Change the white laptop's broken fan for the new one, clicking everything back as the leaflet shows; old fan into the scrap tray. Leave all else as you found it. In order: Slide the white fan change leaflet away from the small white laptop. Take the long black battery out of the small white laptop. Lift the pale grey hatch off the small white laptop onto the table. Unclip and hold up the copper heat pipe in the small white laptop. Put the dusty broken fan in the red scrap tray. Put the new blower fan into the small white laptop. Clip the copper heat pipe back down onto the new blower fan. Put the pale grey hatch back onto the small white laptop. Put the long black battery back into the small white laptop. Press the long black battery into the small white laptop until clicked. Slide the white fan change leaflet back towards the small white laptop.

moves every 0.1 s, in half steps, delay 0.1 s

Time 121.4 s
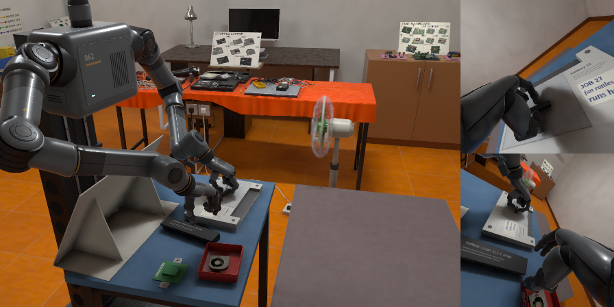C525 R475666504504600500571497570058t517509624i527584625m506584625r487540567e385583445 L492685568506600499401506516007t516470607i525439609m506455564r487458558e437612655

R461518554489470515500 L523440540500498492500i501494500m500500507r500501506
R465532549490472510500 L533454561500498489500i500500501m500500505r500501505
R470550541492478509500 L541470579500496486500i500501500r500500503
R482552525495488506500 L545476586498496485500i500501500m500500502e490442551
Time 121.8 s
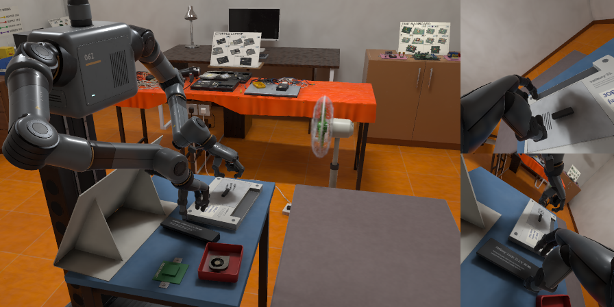C525 R466671515496600492553509584058t517509624i527584625m506584625r487540567e393583448 L497673576512599499402512515019t517478607i526428609m506457573r487460565e437605663

R493542507e515516514 L545478583498496485500e490442546
R497524500500498500500e509506505 L547478582498496485500e487446537
R500508500 L545478583499496483500e486448533
L544478585498496482500e484452529
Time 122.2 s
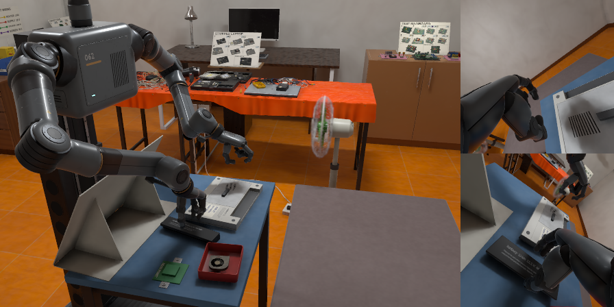C525 R464680518494599489547512587058t517509624i527584625m506584625r487540567e396587451 L509668597524597498404524511019t517478607i526429609m506457575r487460566e434589675

L544478585498494482500e481460523
L544480585499494483500e479466519
L545480583498496485500e481472515
L545480580498496485500e481478512
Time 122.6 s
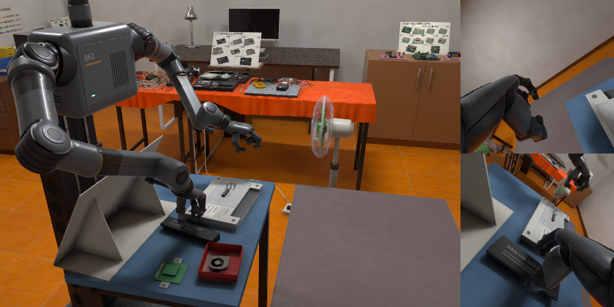C525 R464680518495599489547512587058t517509624i527584625m506584625r487540567e396587451 L518663614535593498407535507019t517478607i526429609m506457575r487460566e431582678

L541480574500496486500
L530486558500496489500
R500500500 L521490542500498492500
L512494522
